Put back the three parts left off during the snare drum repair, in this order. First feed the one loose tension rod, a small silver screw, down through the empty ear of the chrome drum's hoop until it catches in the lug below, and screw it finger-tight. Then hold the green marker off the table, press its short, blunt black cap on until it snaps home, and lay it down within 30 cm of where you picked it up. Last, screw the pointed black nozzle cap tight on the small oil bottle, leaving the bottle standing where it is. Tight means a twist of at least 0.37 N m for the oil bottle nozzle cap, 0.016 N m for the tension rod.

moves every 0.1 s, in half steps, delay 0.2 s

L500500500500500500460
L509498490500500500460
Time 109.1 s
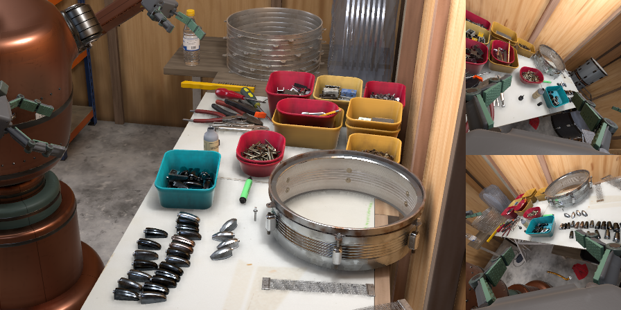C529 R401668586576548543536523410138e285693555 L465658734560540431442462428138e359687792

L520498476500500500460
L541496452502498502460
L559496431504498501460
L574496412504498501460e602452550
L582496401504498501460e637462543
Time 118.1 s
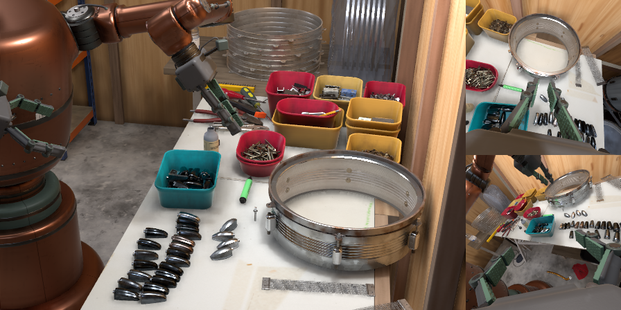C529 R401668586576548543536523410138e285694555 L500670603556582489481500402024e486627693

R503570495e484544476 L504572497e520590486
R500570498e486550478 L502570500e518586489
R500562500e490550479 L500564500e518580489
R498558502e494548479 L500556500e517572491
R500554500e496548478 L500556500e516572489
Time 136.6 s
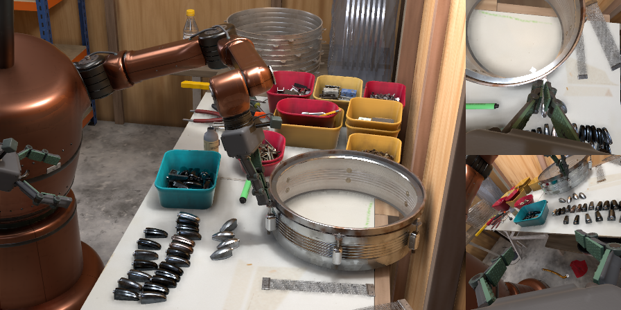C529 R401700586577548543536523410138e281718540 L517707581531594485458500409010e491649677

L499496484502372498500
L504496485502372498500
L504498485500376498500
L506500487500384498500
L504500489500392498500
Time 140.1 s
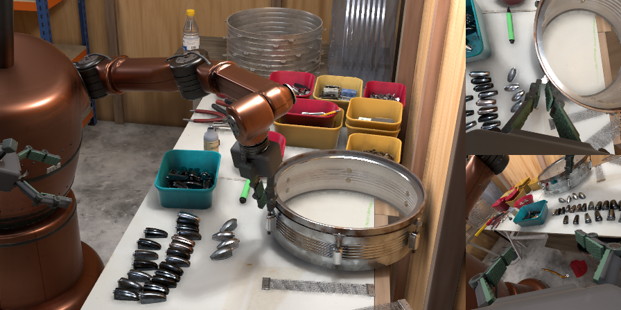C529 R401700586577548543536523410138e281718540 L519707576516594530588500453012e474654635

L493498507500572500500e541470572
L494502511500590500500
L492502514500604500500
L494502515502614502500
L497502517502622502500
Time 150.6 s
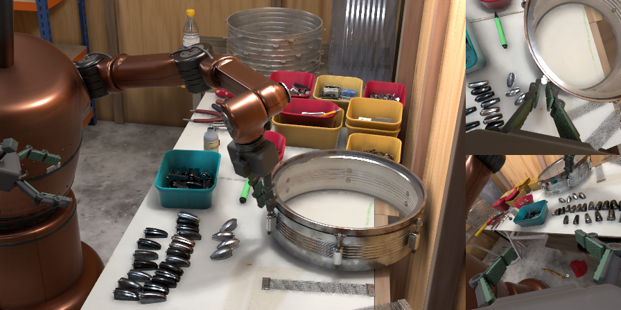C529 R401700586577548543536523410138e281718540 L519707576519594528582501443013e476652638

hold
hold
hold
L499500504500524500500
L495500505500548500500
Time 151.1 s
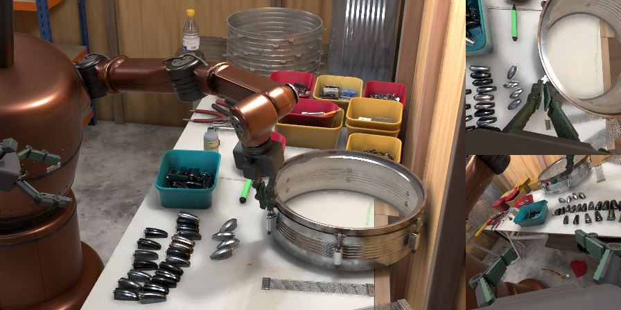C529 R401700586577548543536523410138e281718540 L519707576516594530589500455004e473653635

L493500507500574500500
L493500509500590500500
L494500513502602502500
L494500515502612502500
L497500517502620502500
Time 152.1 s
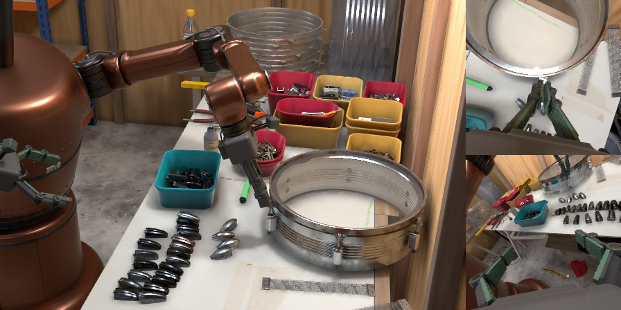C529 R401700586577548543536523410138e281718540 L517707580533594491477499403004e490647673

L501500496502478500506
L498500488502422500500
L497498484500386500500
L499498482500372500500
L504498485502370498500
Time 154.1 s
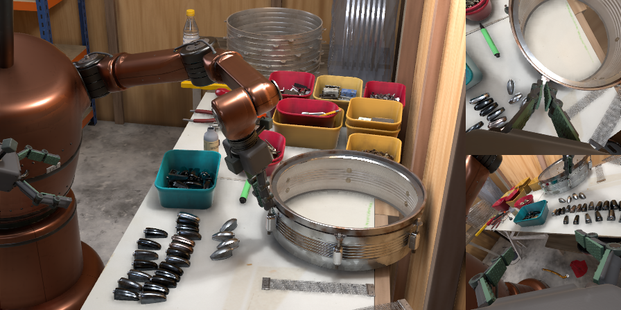C529 R401700586577548543536523410138e281718540 L518707577531594516546500411005e483648653

L501502518500634502500
L503500518500630502500
L504500513500596500500
L501500506502548500510
L499500496502478500506e494494477
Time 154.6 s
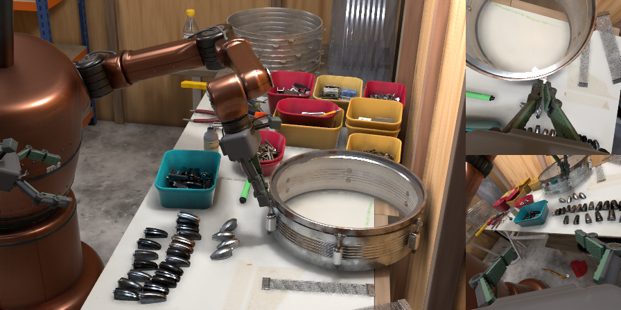C529 R401700586577548543536523410138e281718540 L518707581531594487463499407004e491648676

L498502488502422500500
L499500484500384500500
L499498484500370500500
L501498484500370500500
L504498485502376498500
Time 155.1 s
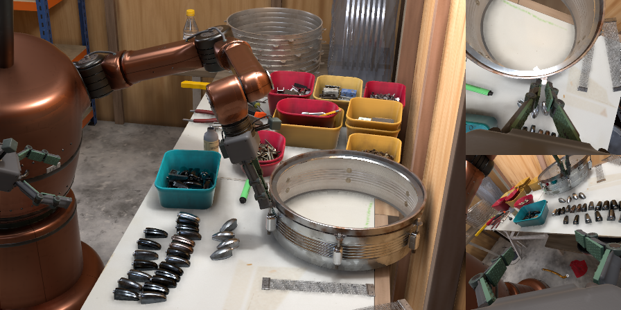C529 R401700586577548543536523410138e281718540 L518707579534594502505500400012e488647665

L504498487502384498500
L506498489502392498500
L507500491500404498500
L505500493500418498500
L504500497500444498500
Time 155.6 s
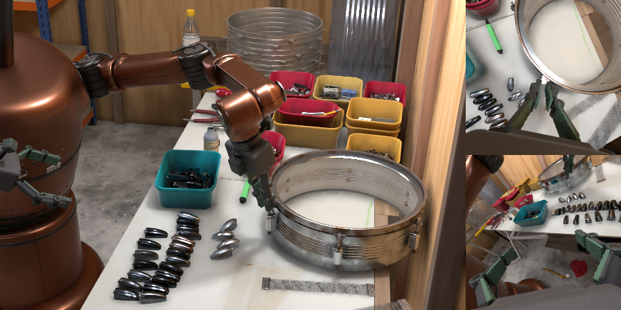C529 R401700586577548543536523410138e281718540 L519707576522594526575501434012e478651642

L502500500500474498488
L500498502500512498500
L497498505500546498500
L493498507500572500500e542470578
L494500511500590500500e546464593
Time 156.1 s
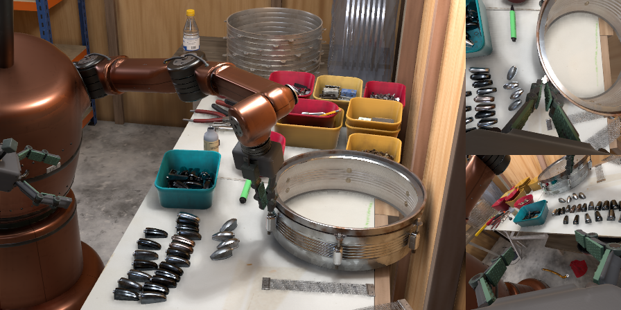C529 R401700586577548543536523410138e281718540 L519707576518594529585500447005e475653637

L494500513500604502500
L494500515500614500500
L497500517500622502500
L499500518500628500500
L503500518502632500500
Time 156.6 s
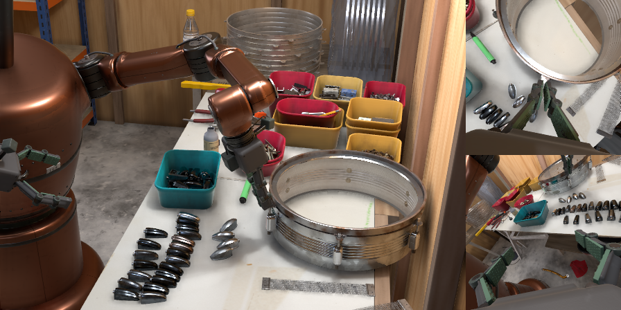C529 R401700586577548543536523410138e281718540 L517707578533594510531499405004e485647658

L505500517502630500500
L506500513502596500500
hold
L502500502500522498500
L502500500
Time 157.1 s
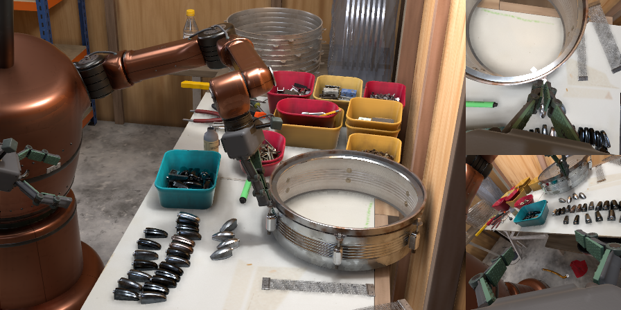C529 R401700586577548543536523410138e281718540 L517707581530594485457500410004e491648677

hold
hold
L501500494500458500510
L500500488500416500506e481486424
L499502482502380500500e469486388
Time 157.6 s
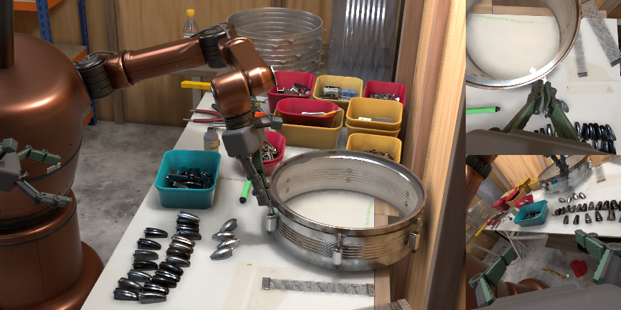C529 R401700586577548543536523410138e281718540 L518707581531594485457500410006e491648678

L499500482502370500500e462492373
L501498484502370498500e456500374
L506498485500376498500
L506498487500384498500
L506498489500392498500
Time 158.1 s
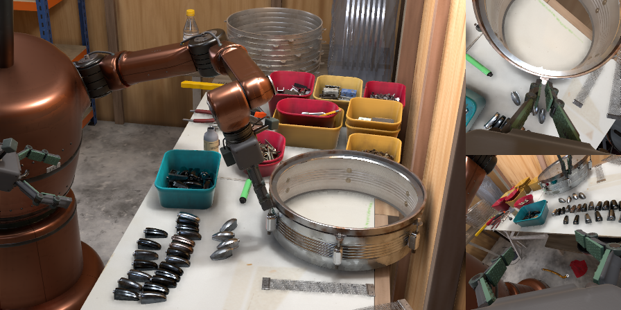C529 R401700586576548543536523410138e281718540 L518707578531594514539501408012e484647654

L505500491500404498500
L505500493500418498500
L503500495500444498500
L502498500500474498488
L500500502500512498500
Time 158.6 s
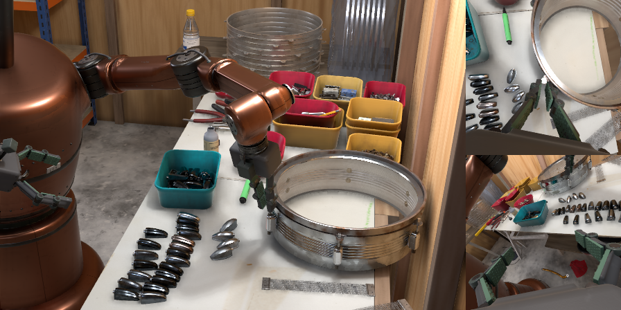C529 R401700586577548543536523410138e281718540 L519707576516594530587501450012e474653636

L497500505500546500500
L495500507500572500500
L494500511500590500500
L494500513500602500500
L494500515500614500500
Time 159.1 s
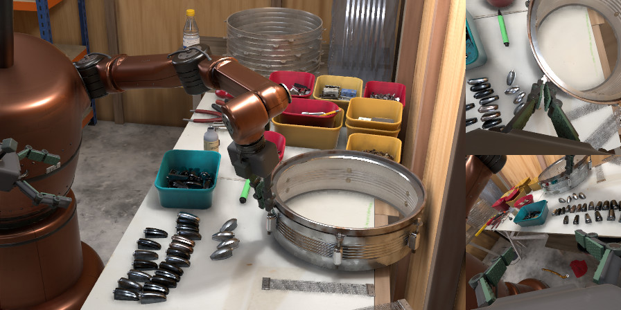C529 R401700586577548543536523410138e281718540 L518707576524594524570500429004e479650644

L497500517500622500500
L499500518500628500500
L503500518502632500500
L505500517502630500500e530506615
L506500513502596500500
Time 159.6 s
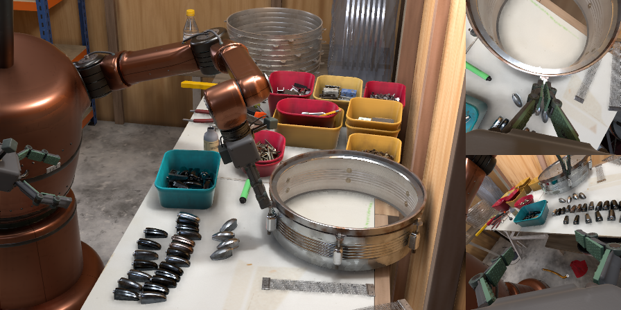C529 R401700586577548543536523410138e281718540 L517707579534594498495499400004e488647667

L505500505500550500510
L501500496500480500506
L500502488502424500500
L499500484502386500500
L499498482502372498500
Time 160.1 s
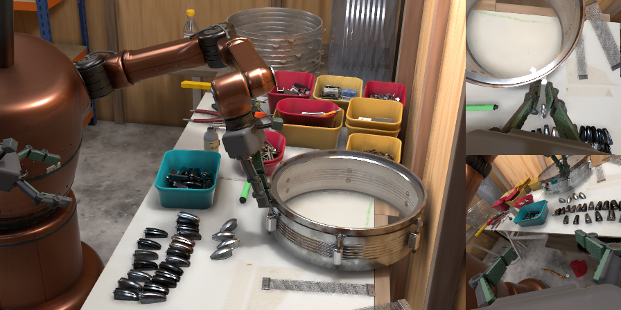C529 R401700586577548543536523410138e281718540 L518707580532594490470499404012e490648674

L501498484502370498500
L504498485500374498500
L504498487500382498500
L504500489500392498500
L505500491500404498500
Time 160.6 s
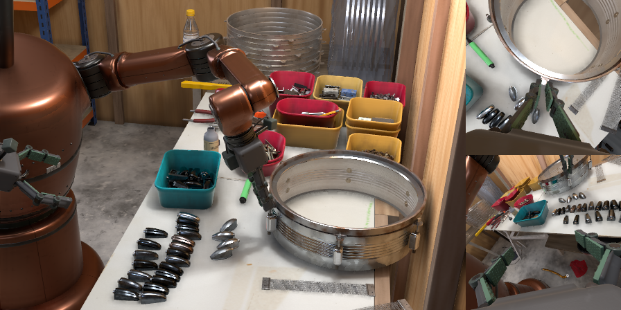C529 R401700586576548543536523410138e281718540 L518707577528594519554501416012e482649650

L505500493500418498500
L504500497500446498500
L502500500500474498488
L500498502500514498500
L497498505500544500500
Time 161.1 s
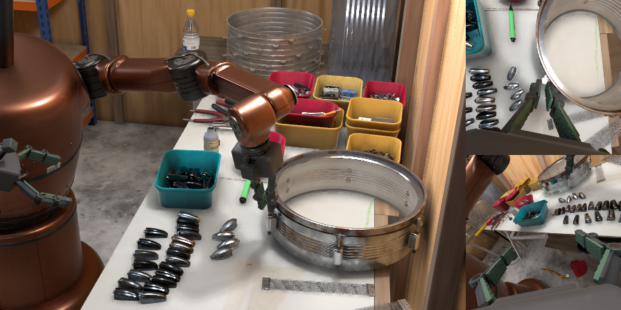C529 R401700586577548543536523410138e281718540 L519707576516594530588500453011e474654635

L495498507500572500500e539466574
L494500511500590500500
L494502513500604500500
L494502515500612500500
L497502517500620502500
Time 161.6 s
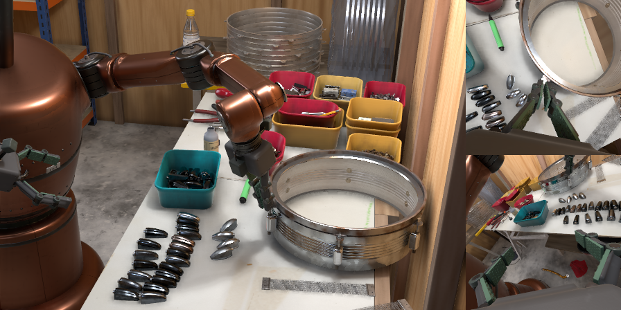C529 R401700586577548543536523410138e281718540 L518707577528594520559500419004e481648648

L499502518502628502500
L503502518502634500500
L505502517502630500500
L506502513500596500500
L505502505500548500510
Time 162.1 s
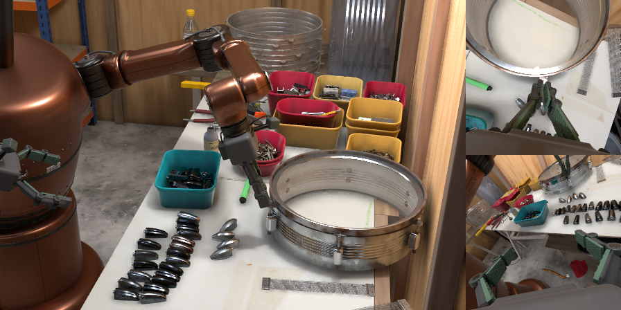C529 R401700586577548543536523410138e281718540 L517707580533594492477500403004e490647672

L501502496502480500506
L500502488502424500500
L499502484502386500500e469484392
L499498482500370498500e461488381
L501498484500370498500
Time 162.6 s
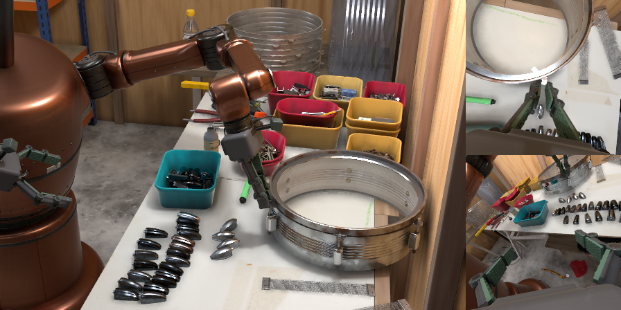C529 R401700586577548543536523410138e281718540 L518707580533594496486500401012e489648669

L506500485500374498500
L506500487500384498500
L506498487500392498500
L507500491500404498500
L505500493500418500500
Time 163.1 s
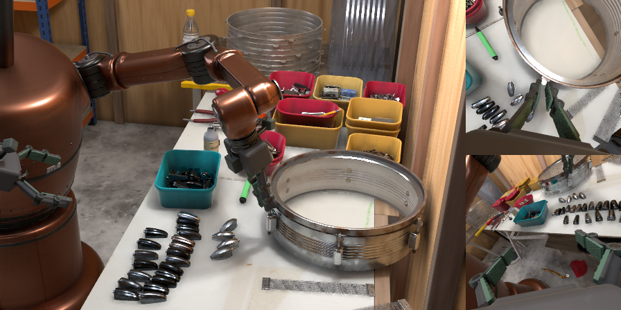C529 R401700586577548543536523410138e281718540 L518707577525594522566500425012e480649646

L503500495500446498500
L502498498500474498488
L498498502500512498500
L497498507500544500500
L495500509500572500500
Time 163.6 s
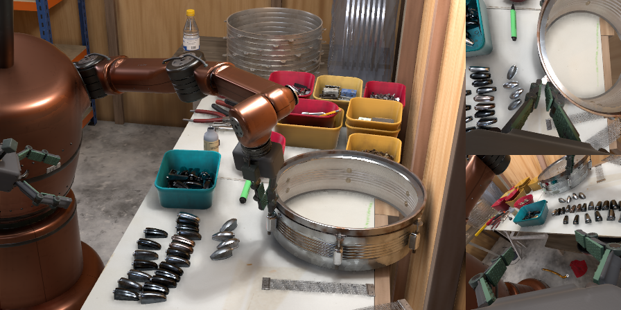C529 R401700586577548543536523410138e281718540 L519707575516594530588500452009e474653635

L494502511500590500500
L494502513500604500500
L494502515500614500500
L497502517500622500500
L501502518500628500500
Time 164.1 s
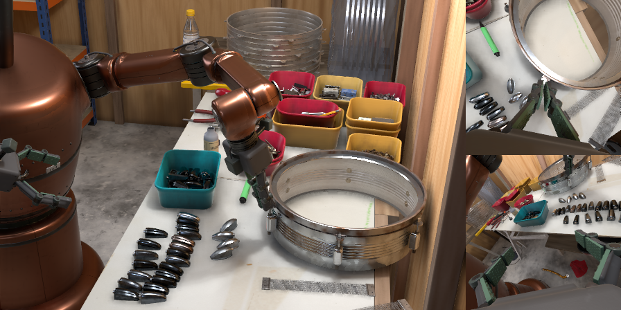C529 R401700586577548543536523410138e281718540 L517707577531594515546500411004e483648653

L503502518502634500500e537500620
L507502517502630500500e529506613
L506500513502596500500
L505500507500556500500
hold
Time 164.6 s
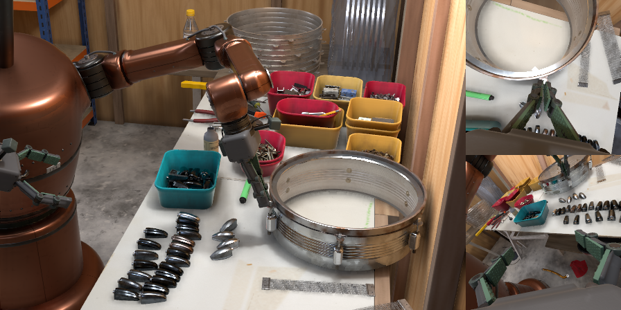C529 R401700586577548543536523410138e281718540 L517707581532594487463500407004e490648676

hold
hold
hold
L501502494500458500510
L500502488500416500506
L501502482502380500500
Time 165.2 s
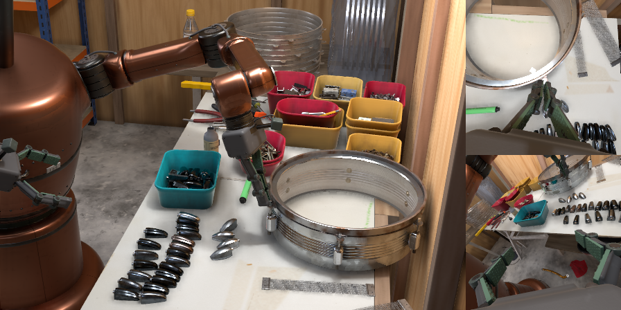C529 R401700586577548543536523410138e281718540 L517707581530594484455500411004e491648677

L501502482502370500500
L503500483502370498500
L506500485502374498500
L506500487502382498500
L506500489500392498500
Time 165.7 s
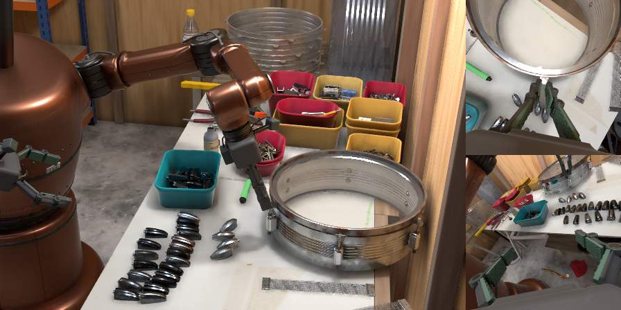C529 R401700586577548543536523410138e281718540 L518707578532594511531501405012e484648654

L505500491500404498500
L505500495500418498500
L501500496500446498500
L502500498500474498488
L500500502500514498500
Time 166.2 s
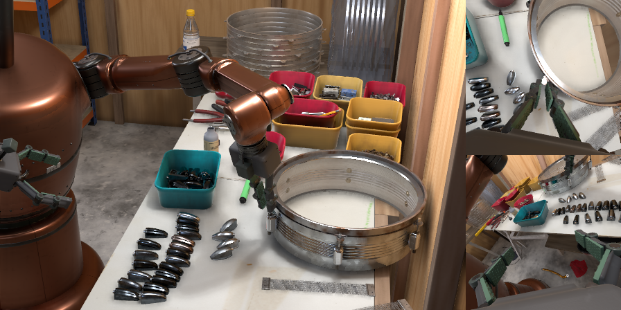C529 R401700586577548543536523410138e281718540 L519707576517594529585501448012e474653635

L497500505500544498500
L493500509500572500500e544468580
L494500511500590500500e547464595
L494500513500604502500
L494500515500612502500
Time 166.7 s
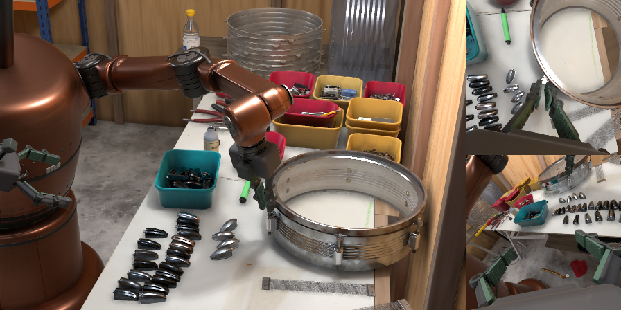C529 R401700586577548543536523410138e281718540 L519707576523594525575500434008e479650644

L497500517500622502500
L499500518500628500500
L501500520502634500500
L505500519502630498500
L506502513500596500500
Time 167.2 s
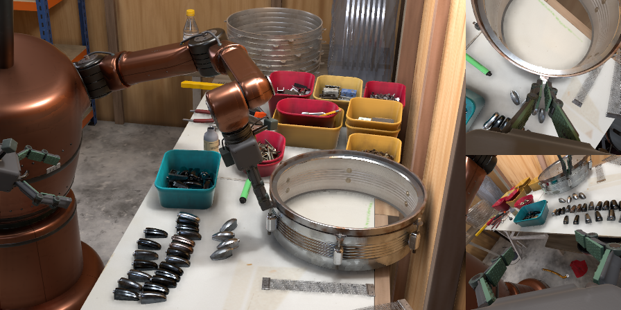C529 R401700586577548543536523410138e281718540 L517707579533594501505500400005e488647667

L505502505500548500506
L501502496500480500500e494492479
L500502488502424500500
L499502484502386500500
L499500482502370500500
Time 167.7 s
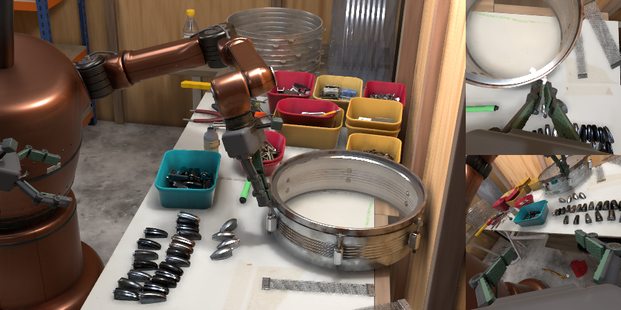C529 R401700586577548543536523410138e281718540 L518707581531594487464499407012e490647674

L503500483500370498500
L506500485500374498500
L506500487500384498500
L506500487500392498500
L506502489500404498500
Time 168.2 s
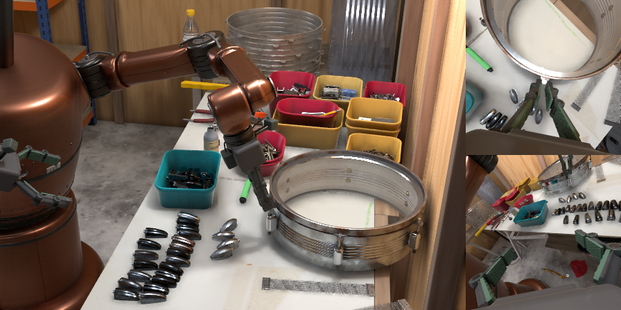C529 R401700586577548543536523410138e281718540 L518707578530594516547500412012e482649650

L505500493500418498500
L504500497500444498500
L500500500500474500488
L498500502500512500500
L497500505500546500500
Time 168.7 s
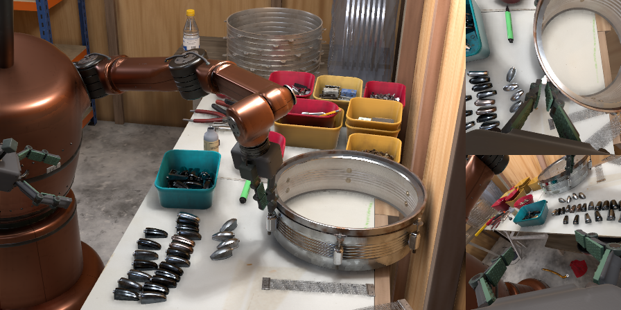C529 R401700586577548543536523410138e281718540 L519707576516594530588500453012e474654635

L493500507500574500500
L494500511500590500500
L494500513500602500500
L494500515500612500500e545472610
L497500517500622502500
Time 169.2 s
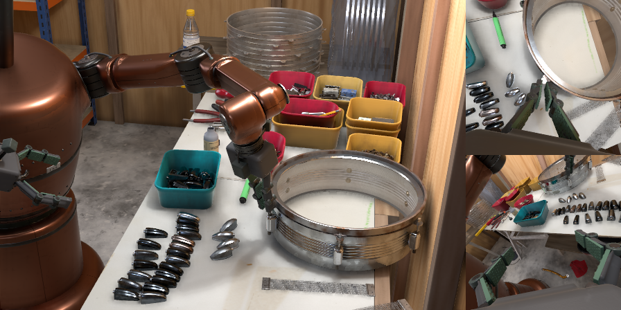C529 R401700586577548543536523410138e281718540 L518707576526594522565500424008e481649648

L499500518502628500500
L501500520502634500500
L505502517502630498500
L506502513500596500500
L505502507500556500500
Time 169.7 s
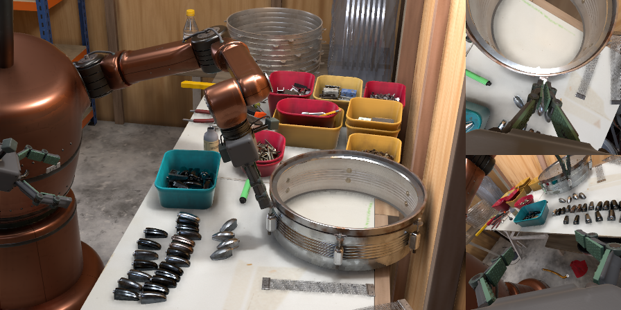C529 R401700586577548543536523410138e281718540 L517707580534594495486500401004e489647672

hold
hold
hold
hold
L501502494500458500510
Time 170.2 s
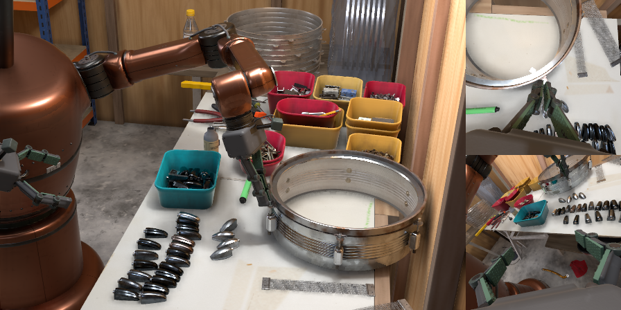C529 R401700586577548543536523410138e281718540 L518707581530594484454500411004e491648678

L500502488502414500506e479484423
L499502482502380500500
L501502482502368500500
L503500483500370498500
L506500485500376498500
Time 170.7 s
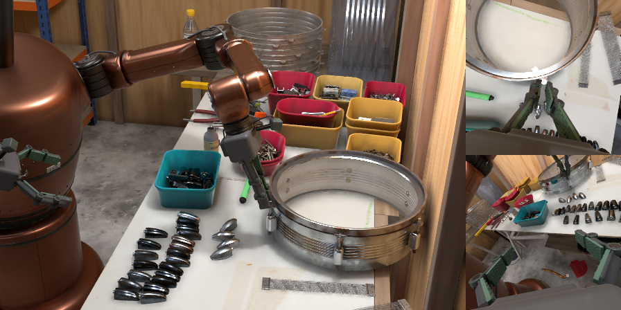C529 R401700586577548543536523410138e281718540 L517707579533594499496500400012e487647664

L506500487502384498500
L506500489502392498500
L507502491500404498500
L507502493500418498500
L504500497500444498500
